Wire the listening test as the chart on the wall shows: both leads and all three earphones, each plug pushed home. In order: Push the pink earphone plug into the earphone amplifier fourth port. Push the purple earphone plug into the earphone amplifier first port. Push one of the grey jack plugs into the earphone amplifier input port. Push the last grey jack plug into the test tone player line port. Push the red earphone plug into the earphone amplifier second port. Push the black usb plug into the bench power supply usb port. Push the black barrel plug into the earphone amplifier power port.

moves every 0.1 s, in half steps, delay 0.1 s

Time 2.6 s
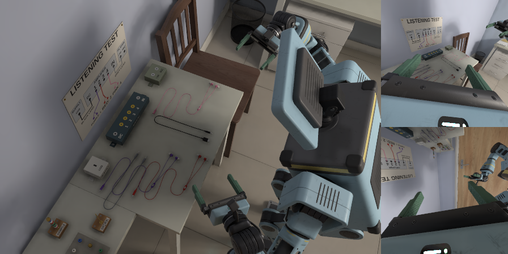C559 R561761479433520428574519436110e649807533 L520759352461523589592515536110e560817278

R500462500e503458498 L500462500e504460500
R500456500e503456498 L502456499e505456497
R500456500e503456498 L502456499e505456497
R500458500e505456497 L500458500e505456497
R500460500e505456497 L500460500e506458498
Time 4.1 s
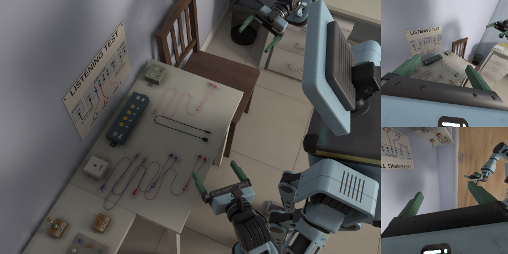C559 R561739479433520428574518436110e653781530 L519737353461524589592515536110e565792277

R500504500485500491460 L497504507508506486460
R498510501465500482460 L492512514516516469460
R493516504441498471460 L488520519527524450460
R492522505423498461460 L488522522535530433460
R491526508415498455460 L490524521541534422463
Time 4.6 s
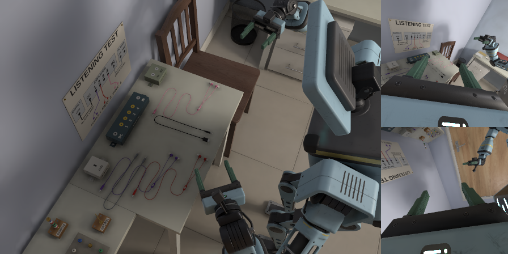C559 R560743480437503423574475438065e655789526 L517741356485516598595475519063e564796280

R490526511409500453500 L493524519545534417500
R490528514408500452500 L495524518545532415500
R489528516409498453500 L491522515543528411500e518556548
R488528519409498453500 L488520515540526411500
R487532520409498453500 L485522514540522411500
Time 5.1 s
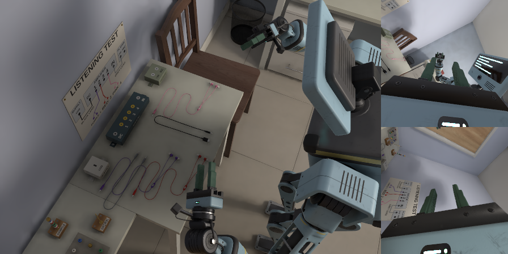C559 R557751484431468435547412493040e664802517 L515748361510474596544414472040e568810292

R487536520407498454500 L481526512538518410500
R488538522407498454500 L477528512537516408500
R489540524409498453500 L473530510536514407500
R489542524409498453500 L472534508534514408500
R488544522407498454500 L474538507534512408500
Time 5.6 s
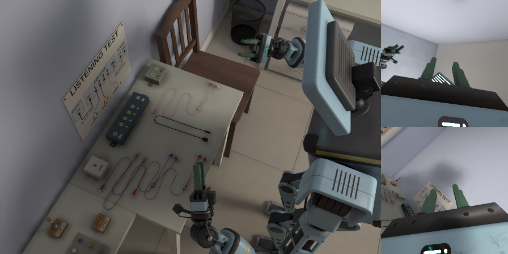C559 R553762490415459468507429570040e674807511 L508756364484443581462428442040e583820296

R486546523407498454500 L474540507536512407500
R488548522409498453500 L472544508537512408500
R490552521409500453500 L471548511536510411500
R490554518411502452500 L474550512535510409500
R491556515410504451500 L475554513535510409500
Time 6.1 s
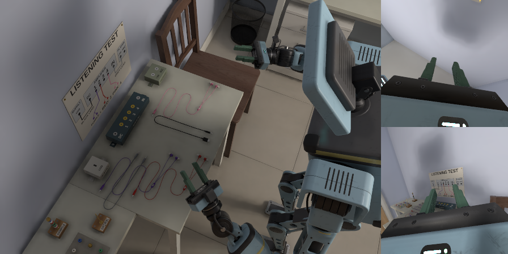C559 R550775496401484494492511599040e677805512 L501768367442451565423506437040e594820291

R494554513411506450500e490474525 L475556513535508409500
R500554512415510447500e485472528 L477558512534508408500
R509552506417514444500e481474526 L480558513531506407500
R518552498419516443500e477476524 L485558514527504407500
R526548493420518441500 L494558513524504407500e442450464
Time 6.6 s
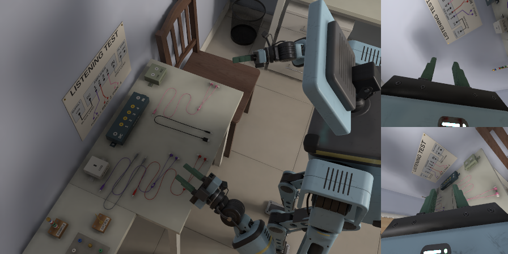C559 R551790498405532498525577558040e673799518 L495784371420494560460580455040e587812283

R536546489423520438500 L505560511520502404500
R544540484424524437500 L517554508513500404500
R549536481428528434500 L530550507508498405500
R552534477430530431500 L544548503504496405500e441452492
R553530476432530430500 L557542500501496405500e445456499
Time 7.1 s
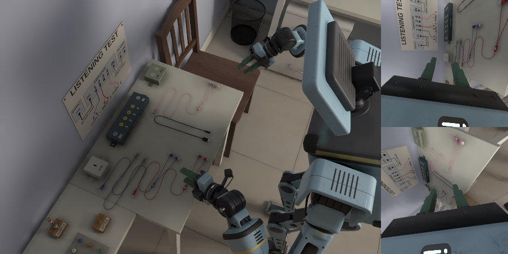C559 R563801493437574477577563490040e665795523 L501798373441552562541585468040e571799278

R553526476436530432500 L566534496498494404500e449466509
R551522475442528435500 L573528496497494405500
R539516480457520447500 L575522495494496409500
R525510487472512463500 L570516494493498414500
R512504493485506481500 L553510495494500430500
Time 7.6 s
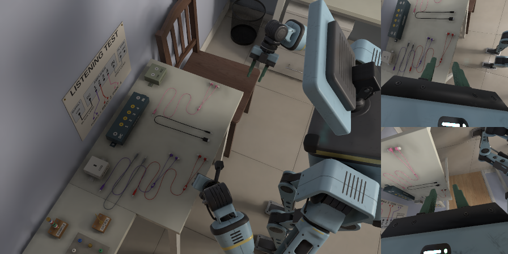C559 R574806488471582450589503454040e660794523 L521806371499582557593522470040e560793282

R503500498494502494500 L536506496496500453500
L519502500498500475500
hold
hold
hold
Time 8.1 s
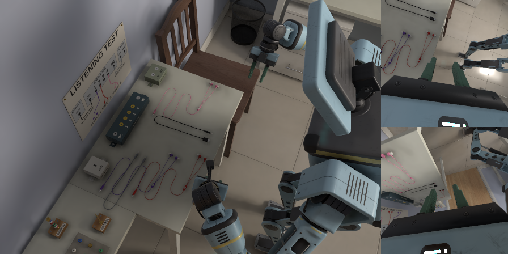C559 R575806488473581448588500453040e660795523 L526806371518581556595500470040e557794284

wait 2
B506503503
B515508508
B526514514
B536519519
B544524523
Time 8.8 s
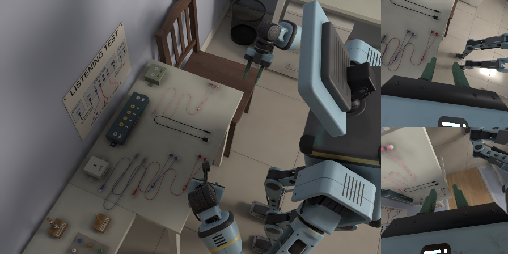C559 R563806485474581447590500456040e643795523 L518806367516581556596500473040e550794280

B549527526
B553530528
B556531530
B556531530
B554530529
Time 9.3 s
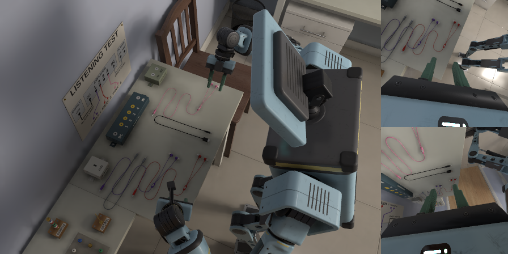C559 R521806472480581445594500466040e595795517 L488806350510581558599500483040e529794266

B549527526
B543524523
B536520519
B527515515
B517509509
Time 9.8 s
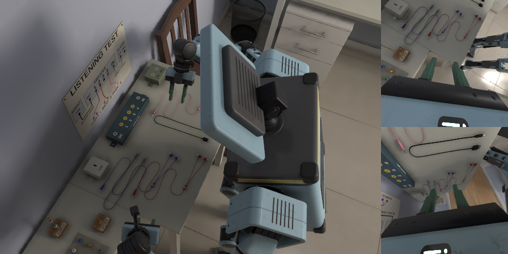C559 R486806457485581443597500474040e560795510 L464807332505581559600500492040e515794254

B507503504
hold
hold
hold
hold
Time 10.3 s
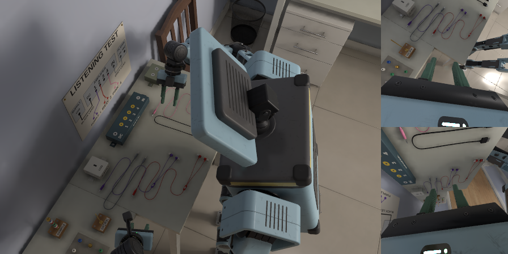C559 R483806455486581443597500475040e557795510 L463806331504581558600500493040e514794253

hold
hold
hold
R494512513500502500482
R487528527500506500500
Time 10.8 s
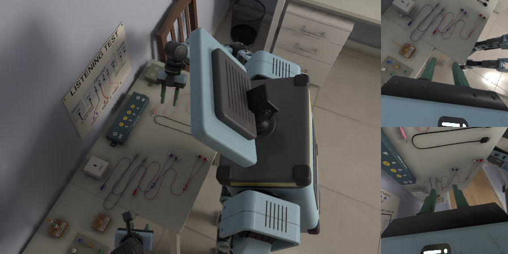C559 R483806455485581443597500475037e557795510 L462806330504581559600500493040e514794253

R479546546500510500500
R472560560498512501500
R467572568498514501500
R467580571500514500500
R467578568500514500500
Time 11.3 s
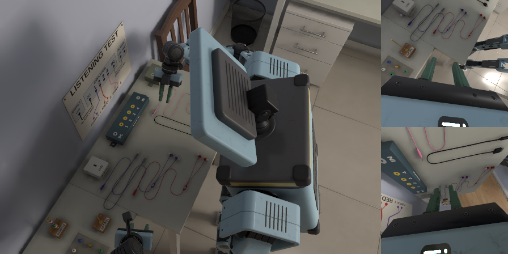C559 R476822470479580444594500465022e562797508 L462806330504581559600500493040e514794253

R472572560501514502500
R479556546501512502500
R484538531500508500500
R491520515
hold
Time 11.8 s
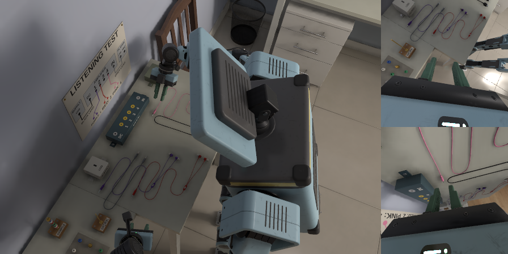C559 R470837483474580446590499456022e561800506 L462806330504581558600500493040e514794253

hold
hold
R496506493
R492514484
R486522474501498502500
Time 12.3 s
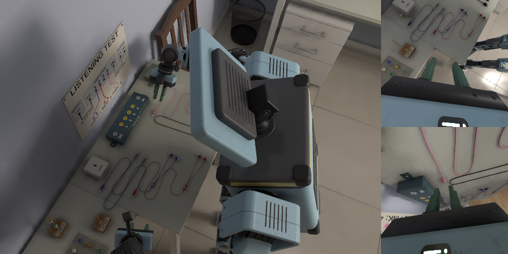C559 R469839482474580446590500456022e560801505 L462806330504581558600500493040e514794253

R481528467501496502500
R484532470
R488530477500498500500
R495524489
R500520496
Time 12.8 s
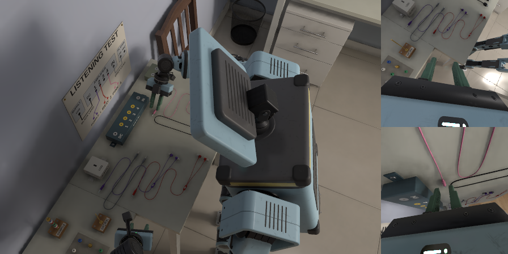C559 R465847475475580446591500458022e556806501 L462806330504581558600500493040e514794253

R500514500
R500510500
R500508500
R500508500
R500506500
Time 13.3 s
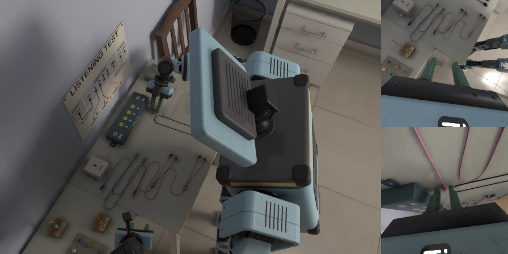C559 R465850475475580446591501458022e556807500 L462806330504581559600500493040e514794253

R500506500
hold
hold
R500504500
R500508500
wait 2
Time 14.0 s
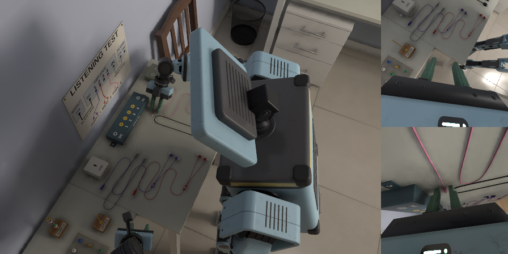C559 R465850475474580445591501458022e556807500 L462806330504581559600500493040e514794253

hold
R500506500
R500504500502500499478
hold
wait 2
R499500498
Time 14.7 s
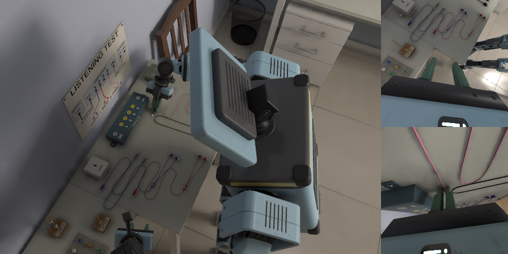C559 R465850475475580446591501458006e556807500 L462806330504581559600500493040e514794253

R501486497
R500468496503498501500
R501448497513488506500
R499436498525478513500
R500440500536468520500
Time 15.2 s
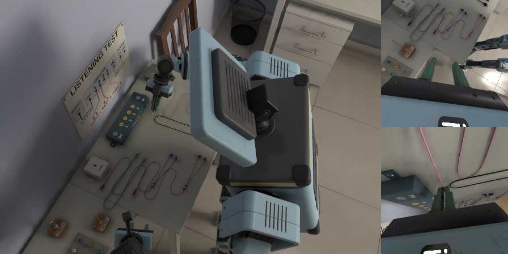C559 R465842475475583450593506464006e556803503 L462806330504581559600500493040e514794253

R499450503544460522500
R498458504547458522500
R496462505547458522500
R493464504548458524500
R490466504547458525500
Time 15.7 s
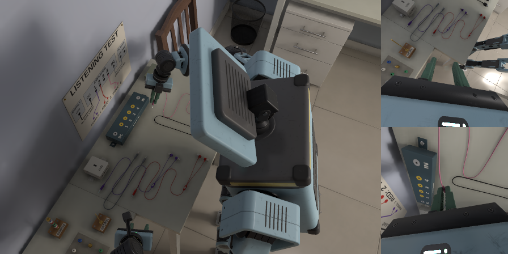C559 R464829475470593479594533509006e553795508 L462806330504581559600500493040e514794253

R488468503545460523500
R482468502548460524500
R475470502548458524500
R469476500548458524500
R462486500548458524500
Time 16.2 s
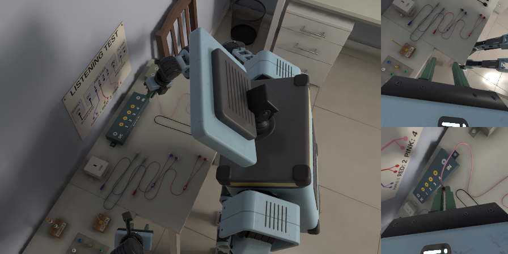C559 R459820476452587506572536559006e551791510 L462806330504581559600500493040e514794253

R458496498547458525500
R457506499547458525500
R455514500545460523500
R453528501544462522500
R456540502539466520500
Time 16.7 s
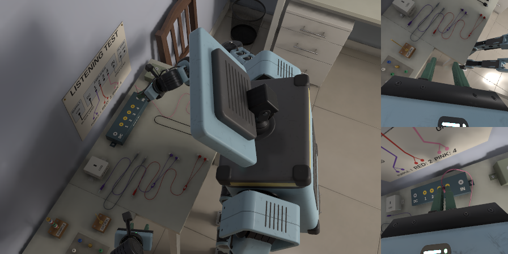C559 R448821476429568518536513593006e550793509 L462806330504581559600500493040e514794253

R467548504526478514500
R482544505510490505500
R492528503
hold
hold
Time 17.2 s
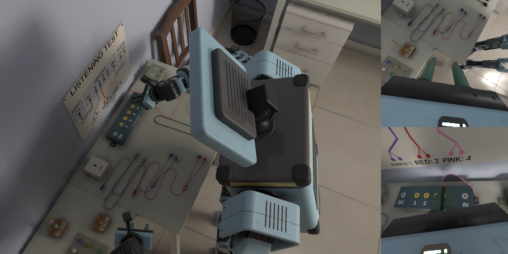C559 R441831477421559518522499598006e551797507 L462806330504581559600500493040e514794253

hold
hold
R499508503
R499516503e500500500
R501520502e502502499
R500518500e503504498
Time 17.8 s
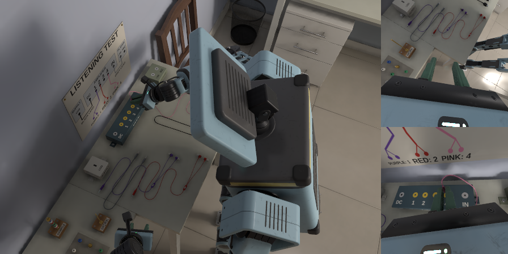C559 R441833477421559518522499598006e551797507 L462806330504581559600500493040e514794253

R502518499
R500516500
R500510500
hold
hold
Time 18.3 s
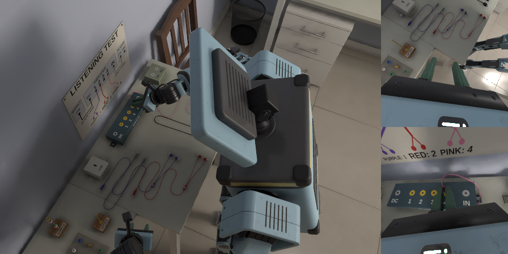C559 R441837477421559518522500598006e551798506 L462806330504581559600500493040e514794253

R503514501
R503524501
R503532501
R503532501
R503530501
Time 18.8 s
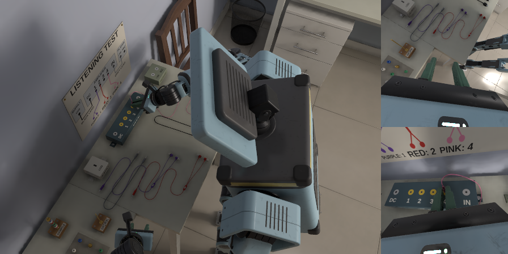C559 R441839477420557518522500598006e552800505 L462806330504581559600500493040e514794253

hold
R503514501
R503504501
R503500501
R503496501
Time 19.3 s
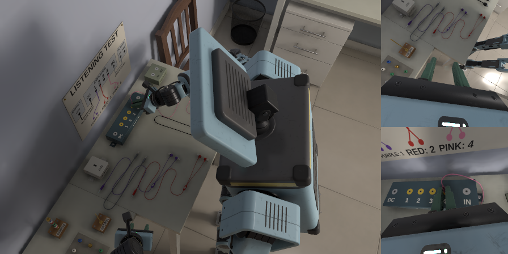C559 R441839477421559518522500598006e552799505 L462806330504581559600500493040e514794253

hold
hold
R500500500
hold
hold
hold
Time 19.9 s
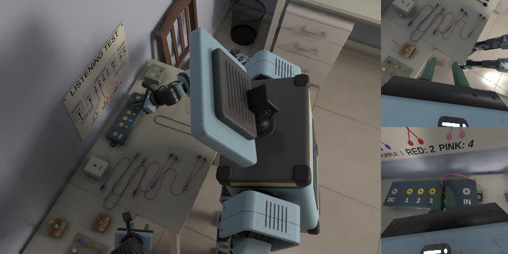C559 R441839477421559518522500598006e552799505 L462806330504581559600500493040e514794253

R502500499500500500515
hold
hold
hold
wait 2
R516486499
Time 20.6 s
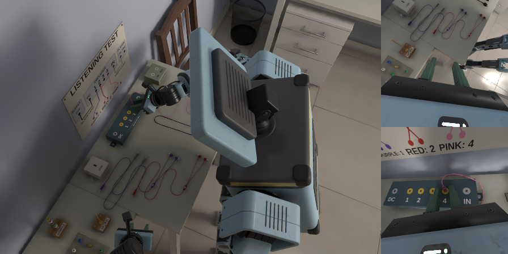C559 R441839477421559518522500598021e552799505 L462806330504581559600500493040e514794253

R535470495
R552458488
R562452487
R556460488
R539468490
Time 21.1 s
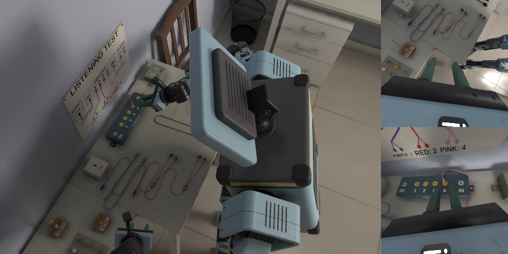C559 R455829474421559518522499598021e560793511 L462806330504581559600500493040e514794253

R513470487494498502500
R493464478484496505500
R478452462470494505500e485486507
R473444442452494499500
R468454428435498491500
